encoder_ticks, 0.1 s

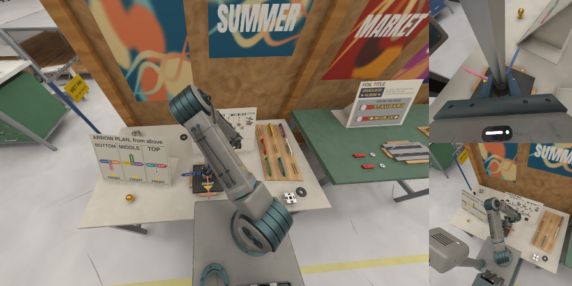R joints -40 56 -41 127 76 80 -4, 360 168 128, -37 62 -69, 86 51 0, 28. Torso joints 590. Base. Camera -2 146 833, 60 -3 -80, -6 -100 0
1591,2684,1578,3487,2918,2957,2006,28,590,0,0,2048

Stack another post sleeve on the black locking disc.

1588,2683,1577,3490,2918,2953,2009,54,590,0,0,2048
